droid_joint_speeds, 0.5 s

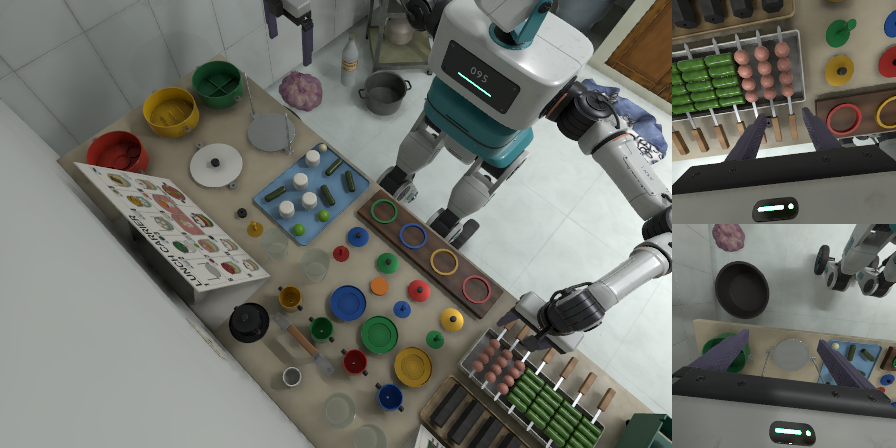R joints 3 113 11 104 116 -97 17, 351 -453 214, 0 0 -100, 0 100 0, 128. L joints 93 70 -89 84 -89 94 16, 471 468 67, 0 0 -100, 2 -100 0, 68. Torso joints 276. Base. Camera 916 258 1045, -31 -27 -91, -71 70 4

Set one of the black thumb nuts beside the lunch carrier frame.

[0.00, 0.00, 0.00, 0.00, 0.00, 0.00, 0.00, 0.00, 0.01, 0.01, -0.12, 0.00, 0.01, -0.11, -0.01, 0.47, 0.000, 0.000, 0.000, 0.000]
